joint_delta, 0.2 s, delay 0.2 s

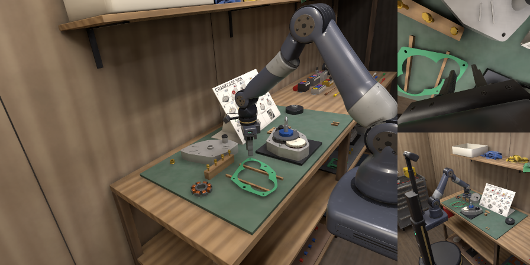R joints 3 43 87 0 50 -44, 523 -25 66, 0 0 -100, 65 -76 0, 39. Torso joints 529. Base. Camera -8 766 581, 66 -64 -40, -73 -67 -13

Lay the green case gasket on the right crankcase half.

R500536505500458500500 B500500500
